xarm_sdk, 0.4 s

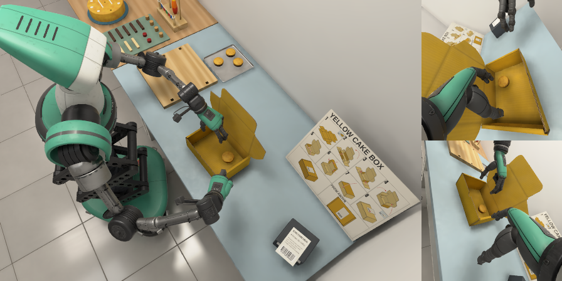R 491 -341 910, 18 8 -98, 34 93 14, 96, tips 15 -12 123, 23 104 125, 6 106 125, -10 40 66, -21 39 60. L 505 -88 887, 7 0 -100, -73 68 -5, 77, tips 15 -1 125, 24 -92 126, 7 -93 125, -10 -39 63, -21 -39 57. Base. Camera 412 -706 1965, 7 48 -88, 99 -15 -1
right.set_servo_cartesian([491.2, -340.7, 909.8, 171.7, 7.9, 158.8])
right.set_gripper_position(850)
right.move_thumb(14.9, -12.3, 122.9)
right.move_index(23.2, 104.1, 124.9)
right.move_middle(6.2, 106.1, 125.3)
right.move_ring(-9.9, 40.2, 66.3)
right.move_little(-21.4, 39.0, 59.6)
left.set_servo_cartesian([505.5, -88.1, 886.7, -176.9, 2.7, -132.9])
left.set_gripper_position(682)
left.move_thumb(14.6, -0.7, 124.6)
left.move_index(24.0, -92.5, 125.5)
left.move_middle(6.7, -93.0, 125.0)
left.move_ring(-10.1, -39.2, 63.1)
left.move_little(-21.2, -38.6, 56.9)
base.move(0.0, 0.0, 0.0)

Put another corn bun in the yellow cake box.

right.set_servo_cartesian([490.8, -340.5, 910.0, 171.8, 8.0, 158.8])
right.move_thumb(14.7, -12.3, 123.2)
right.move_index(23.4, 105.7, 124.7)
right.move_middle(6.4, 105.8, 125.1)
right.move_ring(-9.7, 40.3, 67.0)
right.move_little(-21.1, 39.1, 59.6)
left.set_servo_cartesian([425.3, 36.0, 888.5, -177.3, 0.2, -122.5])
left.set_gripper_position(684)
left.move_thumb(14.7, -0.6, 124.6)
left.move_index(24.0, -92.7, 125.5)
left.move_middle(6.6, -93.5, 124.9)
left.move_ring(-10.1, -40.2, 65.4)
left.move_little(-21.2, -39.9, 59.0)
base.move(0.1, 0.2, 0.0)
